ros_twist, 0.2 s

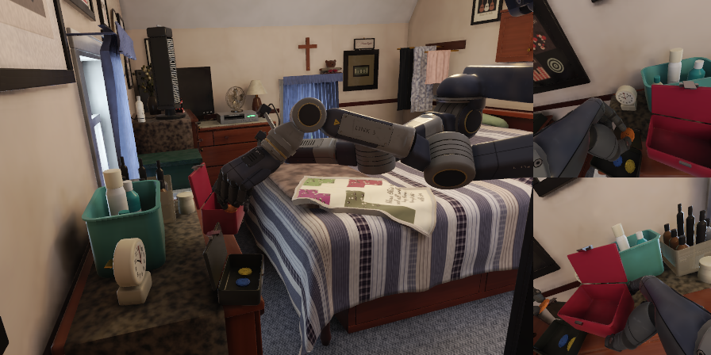R 735 -248 1028, 29 80 -53, 94 -34 0, 79, tips 15 0 125, 23 100 126, 6 90 125, -10 43 56, -22 42 51. L 748 -92 1098, 22 -33 -92, -94 -33 -10, 3, tips 15 -34 124, 15 -61 125, 6 -44 67, -10 -41 60, -22 -40 55. Camera 859 604 1365, -25 -92 -29, -96 28 -5

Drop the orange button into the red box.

right_twist: {linear: {x: 0.000, y: 0.000, z: 0.000}, angular: {x: 0.00, y: 0.00, z: 0.00}}
right_gripper: {position: 0.064}
right_thumb: {thumb_x: 0.000, thumb_y: 0.000, thumb_z: 0.000}
right_index: {index_x: 0.000, index_y: 0.000, index_z: 0.000}
right_middle: {middle_x: 0.000, middle_y: 0.000, middle_z: 0.000}
right_ring: {ring_x: 0.000, ring_y: 0.000, ring_z: 0.000}
right_little: {little_x: 0.000, little_y: 0.000, little_z: 0.000}
left_twist: {linear: {x: -0.020, y: -0.183, z: 0.052}, angular: {x: -0.43, y: -0.32, z: 0.06}}
left_gripper: {position: 0.000}
left_thumb: {thumb_x: 0.000, thumb_y: 0.000, thumb_z: 0.000}
left_index: {index_x: 0.000, index_y: 0.000, index_z: 0.000}
left_middle: {middle_x: 0.000, middle_y: 0.000, middle_z: 0.000}
left_ring: {ring_x: 0.000, ring_y: 0.000, ring_z: 0.000}
left_little: {little_x: 0.000, little_y: 0.000, little_z: 0.000}
